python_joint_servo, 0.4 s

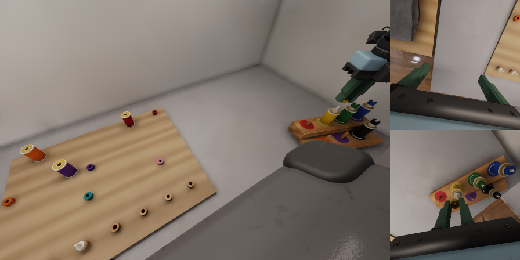R joints 115 110 -67 110 -82 104 -145, 287 -600 150, 0 0 -100, -56 -83 0, 19. L joints 64 109 -20 115 -70 95 -163, 351 507 181, 0 0 -100, 0 -100 0, 110. Torso joints 323. Base. Head -30 50. Camera 207 -39 419, 56 -32 -77, -50 -87 0
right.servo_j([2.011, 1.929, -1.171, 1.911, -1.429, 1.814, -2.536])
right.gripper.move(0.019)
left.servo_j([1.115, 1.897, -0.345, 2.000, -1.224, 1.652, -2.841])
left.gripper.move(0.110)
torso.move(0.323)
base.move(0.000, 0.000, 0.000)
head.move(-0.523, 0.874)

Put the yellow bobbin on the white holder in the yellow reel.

right.servo_j([2.004, 1.944, -1.198, 1.909, -1.443, 1.782, -2.558])
right.gripper.move(0.000)
left.servo_j([1.115, 1.897, -0.344, 2.000, -1.224, 1.653, -2.841])
head.move(-0.522, 0.874)
